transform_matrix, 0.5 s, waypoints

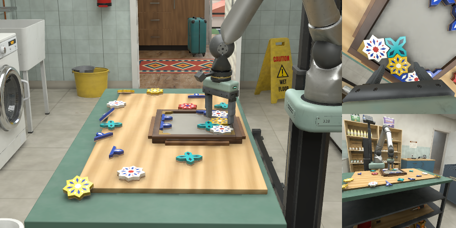R 155 -366 55, -1 0 -100, -71 -70 1, 81. Camera 1588 -478 529, -95 -3 -31, -3 100 -1
matrix: 0.704 -0.710 -0.006 0.155 -0.710 -0.704 -0.002 -0.366 -0.002 0.006 -1.000 0.055; gripper: 0.081

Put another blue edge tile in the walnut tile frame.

matrix: 0.424 -0.906 -0.001 -0.023 -0.906 -0.424 -0.001 -0.397 0.001 0.002 -1.000 0.066; gripper: 0.047
